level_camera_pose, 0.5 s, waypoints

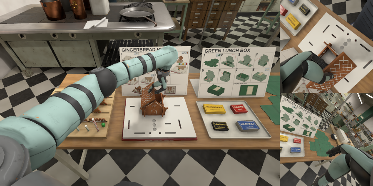R 499 209 133, -1 100 -1, 73 1 68, 81, tips 13 -10 103, 18 89 104, 3 90 105. L 50 475 475, -71 70 -1, -70 -71 0, 2, tips 12 -31 104, 17 -44 105, 4 -46 105. Base. Camera 1485, -1 71 70, 100 1 0
R625552283499600499573501568081t500500500i500500500m500500500 L512619369429570499430429500002t500500500i500500500m500500500 B500500500

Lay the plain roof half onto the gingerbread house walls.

R625552283500600499573501568081 L512619369429570500430429500000t502489496i499509496m500504498
